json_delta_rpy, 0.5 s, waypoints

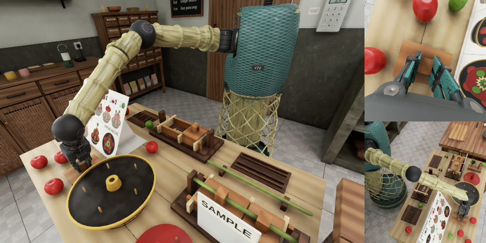R 898 -644 42, -13 -37 -92, -94 33 0, 28. Base. Camera 1208 -61 540, -78 -31 -54, -34 94 -5

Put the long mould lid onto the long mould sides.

{"arm": {"position": {"x": -3.2, "y": 2.6, "z": 79.7}, "rotation": {"roll": 0.1, "pitch": 0.0, "yaw": 5.3}, "grip": 0.00}}
